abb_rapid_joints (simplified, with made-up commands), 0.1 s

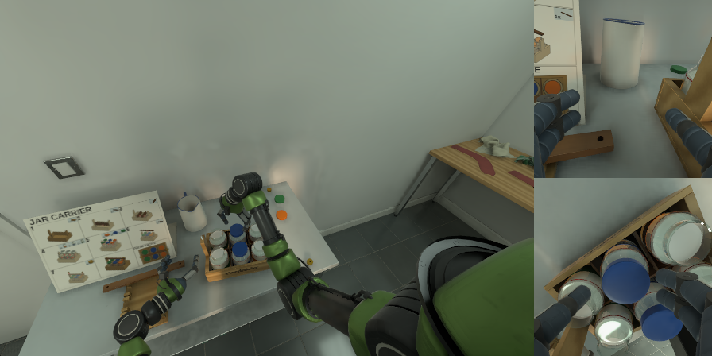R joints -11 25 101 26 -96 148, 599 -71 156, -4 0 -100, -59 -80 3, 65, tips 0 -41 145, 12 41 146, -12 41 147. L joints 12 -13 104 80 -68 12, 562 155 81, 94 -26 -21, -26 -96 0, 86, tips 0 52 145, 12 -51 147, -12 -51 147. Torso joints 634. Base. Head -20 41. Camera 113 -28 808, 71 -26 -66, -34 -94 0
T_ROB_R: MoveAbsJ [-11.0,25.1,100.7,26.1,-95.8,147.9], v10, fine, tool0;
T_ROB_R: g_MoveTo 65.1;
T_ROB_R: Set_thumb [0.0,-41.4,145.2];
T_ROB_R: Set_index [11.5,40.7,146.3];
T_ROB_R: Set_middle [-11.5,40.9,146.8];
T_ROB_L: MoveAbsJ [11.8,-13.2,103.8,80.1,-68.1,12.1], v10, fine, tool0;
T_ROB_L: g_MoveTo 85.8;
T_ROB_L: Set_thumb [0.0,52.1,145.5];
T_ROB_L: Set_index [11.5,-50.8,146.5];
T_ROB_L: Set_middle [-11.5,-50.7,147.0];
Set_torso [633.9];
Set_base [0.0,0.0,0.0];
Set_head [-19.9,40.8];

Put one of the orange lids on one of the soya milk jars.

T_ROB_R: MoveAbsJ [-9.7,25.7,100.2,25.9,-94.8,145.9], v60, fine, tool0;
T_ROB_R: g_MoveTo 73.4;
T_ROB_R: Set_thumb [0.0,-46.4,145.2];
T_ROB_R: Set_index [11.5,44.7,146.3];
T_ROB_R: Set_middle [-11.5,44.9,146.8];
T_ROB_L: g_MoveTo 86.0;
T_ROB_L: Set_thumb [0.0,52.4,145.5];
T_ROB_L: Set_index [11.5,-51.2,146.5];
T_ROB_L: Set_middle [-11.5,-50.9,147.0];
Set_base [0.1,0.0,0.0];
